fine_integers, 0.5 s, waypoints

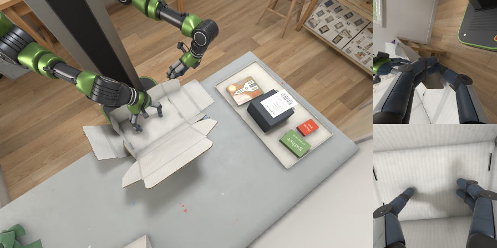R 439 5 801, 24 -3 -97, -2 -100 3, 84, tips 0 -51 145, 12 50 147, -12 51 146. L 332 189 824, -14 -83 -54, -16 56 -81, 0, tips 0 4 144, 12 -4 146, -12 -5 146. Base. Camera 799 -14 1497, -34 17 -92, 58 81 -6
43920,464,80080,30862,-283,3801,8397,0,-5058,14531,1151,5044,14686,-1151,5053,14618,33212,18913,82386,1130,-25956,13807,0,0,382,14413,1151,-412,14618,-1151,-508,14589,0,0,0

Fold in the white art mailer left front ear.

43893,342,79300,30749,-293,3714,8625,0,-5314,14610,1151,5003,14684,-1151,5064,14629,40635,11683,82126,-298,-28149,13581,45,0,317,14448,1152,-199,14591,-1151,-476,14621,2,-9,-1
